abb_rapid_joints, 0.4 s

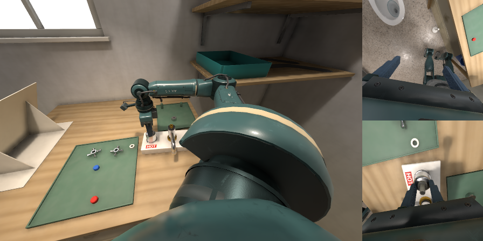R joints 77 75 -78 109 -93 91 -8, 408 -370 920, 0 0 -100, 67 -74 0, 33. L joints -6 124 38 118 -46 96 -136, 307 281 1163, 0 0 -100, 0 -100 0, 110. Torso joints 368. Base. Head -61 38. Camera 72 -75 1309, 39 -69 -61, -87 -49 0
T_ROB_R: MoveAbsJ [76.9,74.7,-77.7,109.4,-93.5,90.7,-7.7], vmax, fine, tool0;
T_ROB_R: g_MoveTo 32.5;
T_ROB_L: MoveAbsJ [-5.9,124.2,37.7,118.4,-45.8,96.0,-135.6], vmax, fine, tool0;
T_ROB_L: g_MoveTo 110.0;
Set_torso [368.4];
Set_base [0.0,0.0,0.0];
Set_head [-60.5,37.9];

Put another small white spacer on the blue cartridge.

T_ROB_R: MoveAbsJ [78.7,70.8,-76.3,107.0,-92.7,94.0,-6.4], vmax, fine, tool0;
T_ROB_R: g_MoveTo 35.5;
T_ROB_L: MoveAbsJ [-6.0,124.3,37.7,118.3,-45.9,96.0,-135.7], vmax, fine, tool0;
